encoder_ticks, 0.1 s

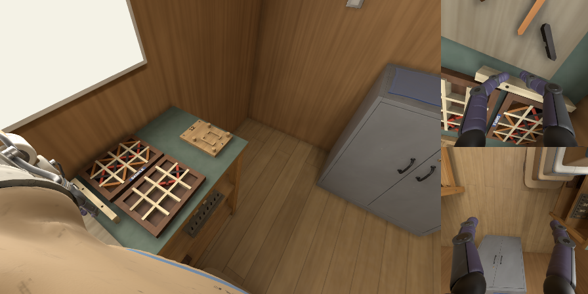R joints -15 133 18 136 -56 26 67, 263 -374 344, 0 0 -100, 0 100 0, 126, tips 0 -74 146, 0 74 147. L joints 2 100 -78 110 -13 -9 26, 77 551 60, 1 -1 -100, -38 93 -2, 18, tips 0 17 146, 0 -17 147. Torso joints 625. Base. Head 31 49. Camera 80 42 692, 56 34 -75, 52 -85 0
1874,3563,2255,3595,1406,2340,2810,126,0,-74,146,0,74,147,2069,3183,1163,3296,1898,1949,2349,18,0,17,146,0,-17,147,625,0,0,2048,2406,2603

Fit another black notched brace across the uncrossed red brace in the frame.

1874,3563,2255,3595,1407,2340,2810,126,0,-74,146,0,74,147,2043,3190,1099,3271,1985,1972,2420,17,0,17,146,0,-16,146,625,0,0,2048,2405,2603
